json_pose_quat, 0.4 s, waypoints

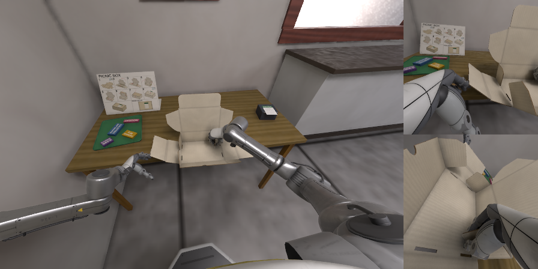R 668 -203 819, 23 -13 -96, 47 88 -1, 0, tips 17 40 133, 23 55 133, 6 54 134, -11 55 130. L 544 167 862, 15 -61 -78, -98 -17 -6, 104, tips 9 11 133, 24 -112 135, 7 -113 135, -11 -113 131. Base. Head -11 44. Camera 130 -13 1446, 70 -13 -70, -19 -98 0
{"right": {"position": [0.668, -0.203, 0.819], "rotation": [0.129, 0.237, 0.962, -0.035], "gripper": 0.000, "thumb": [0.017, 0.040, 0.133], "index": [0.023, 0.055, 0.133], "middle": [0.006, 0.054, 0.134], "ring": [-0.011, 0.055, 0.130]}, "left": {"position": [0.544, 0.167, 0.862], "rotation": [0.193, 0.714, -0.616, 0.271], "gripper": 0.104, "thumb": [0.009, 0.011, 0.133], "index": [0.024, -0.112, 0.135], "middle": [0.007, -0.113, 0.135], "ring": [-0.011, -0.113, 0.131]}, "base": [0.000, 0.000, 0.000], "head": [-0.187, 0.773]}

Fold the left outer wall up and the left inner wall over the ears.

{"right": {"position": [0.667, -0.208, 0.803], "rotation": [0.121, 0.235, 0.964, -0.041], "thumb": [0.019, 0.057, 0.127], "index": [0.023, 0.048, 0.130], "middle": [0.006, 0.053, 0.133], "ring": [-0.011, 0.056, 0.130]}, "left": {"position": [0.548, 0.135, 0.892], "rotation": [0.081, 0.692, -0.674, 0.246], "index": [0.025, -0.113, 0.134], "middle": [0.006, -0.113, 0.135]}, "base": [0.000, 0.001, 0.001]}
